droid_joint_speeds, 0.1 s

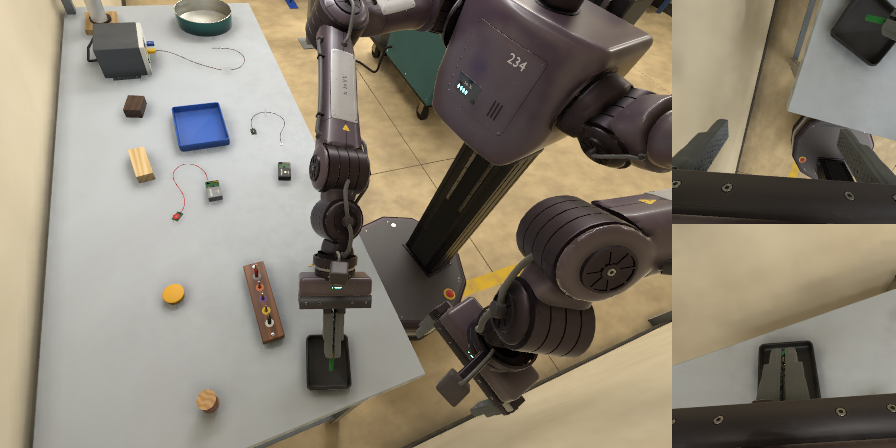R joints 94 -3 -113 66 -21 2 105, 608 240 70, 36 68 -64, 88 -47 0, 2. L joints -36 134 29 98 -69 32 128, 493 359 141, 0 0 -100, 0 -100 0, 110. Torso joints 678. Camera 750 334 637, -40 -43 -81, -84 53 13

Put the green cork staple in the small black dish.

[-0.14, -0.06, -0.04, -0.14, 0.07, 0.00, -0.09, 1.00, 0.00, 0.00, 0.00, 0.00, 0.00, 0.00, 0.00, 0.00, 0.000]
